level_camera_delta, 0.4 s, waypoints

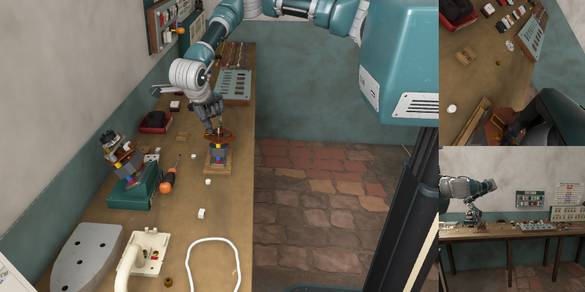R -26 445 856, 26 97 -3, 11 0 99, 0, tips 15 34 125, 17 52 126, 6 45 63, -10 43 56, -22 42 51. Base. Camera 1375, 0 51 86, 100 0 0

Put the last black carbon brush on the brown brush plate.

R502508532501499500500t501508498i500497499m500500502r500500501l501499501 B500500500
